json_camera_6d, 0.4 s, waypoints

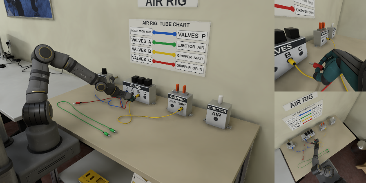R -39 53 1249, 28 45 84, 90 17 -40, 3, tips 16 26 91, 16 46 93, 5 37 53. Base. Camera 602, -3 -92 -40
{"arm": {"position": [-0.039, 0.053, 1.249], "rotation": [0.325, -0.875, 0.360, 0.902, 0.172, -0.396], "gripper": 0.003, "thumb": [0.016, 0.026, 0.091], "index": [0.016, 0.046, 0.093], "middle": [0.005, 0.037, 0.053]}, "base": [0.000, 0.000, 0.000]}

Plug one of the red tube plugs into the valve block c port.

{"arm": {"position": [0.015, 0.057, 1.282], "rotation": [0.463, -0.850, 0.252, 0.761, 0.236, -0.604], "gripper": 0.000, "thumb": [0.017, 0.045, 0.078], "index": [0.021, 0.025, 0.074], "middle": [0.005, 0.037, 0.053]}, "base": [0.000, 0.000, 0.000]}
